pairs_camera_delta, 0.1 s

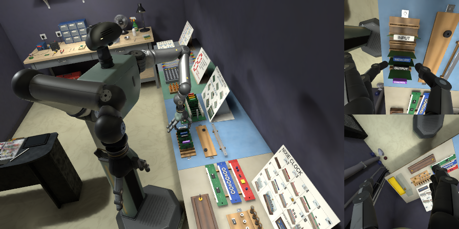R -130 221 752, 13 79 59, 34 -60 73, 126, tips 0 -75 145, 23 74 147, 0 74 147, -23 74 147. L 75 92 1635, 12 80 59, 98 -18 4, 60, tips 0 40 145, 23 -102 129, 0 -38 147, -23 -102 129. Base. Camera 1188, -13 -79 -59

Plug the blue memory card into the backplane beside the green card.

R: position x=-1 y=-1 z=+0 rotation rx=-0.1 ry=+0.0 rz=+0.0 | L: position x=+1 y=+12 z=+7 rotation rx=-0.2 ry=+0.3 rz=-0.3 grip=+1 thumb thumb_x=+0 thumb_y=+1 thumb_z=+0 index index_x=+0 index_y=+0 index_z=+0 middle middle_x=+0 middle_y=+0 middle_z=-1 ring ring_x=+0 ring_y=+0 ring_z=+0 | base forward=+0 left=+0 turn_left=+0.0
